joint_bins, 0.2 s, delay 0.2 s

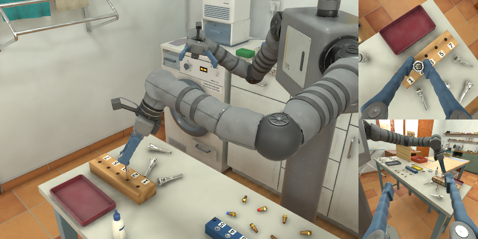R joints 1 38 23 117 -86 105 -101, 384 -250 259, 11 99 -7, 96 -9 25, 124. L joints 79 40 -79 96 -146 89 22, 672 188 127, 48 -7 -88, -13 -99 0, 19. Camera 592 1037 695, -8 -88 -47, -99 11 -3

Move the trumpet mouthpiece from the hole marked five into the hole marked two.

128 128 128 128 128 128 128 255 128 127 128 127 128 128 128 1
